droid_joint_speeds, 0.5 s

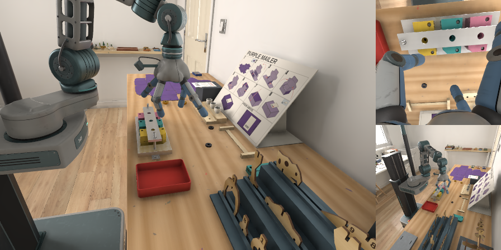R joints -49 74 5 114 0 61 -66, 465 -12 920, 0 0 -100, 75 66 0, 80, tips 0 -49 158, 124 0 138, 0 50 158, -124 0 138. Torso joints 519. Base. Camera 357 -639 1186, 23 86 -46, 97 -23 5

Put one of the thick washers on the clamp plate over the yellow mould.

[0.14, -0.16, 0.27, -0.22, 0.01, -0.04, 0.12, 0.77, 0.000, 0.039, 0.000, 0.000, 0.000, 0.000, 0.000, -0.034, 0.000, 0.000, 0.000, 0.000, 0.000, 0.000, 0.000, 0.000]
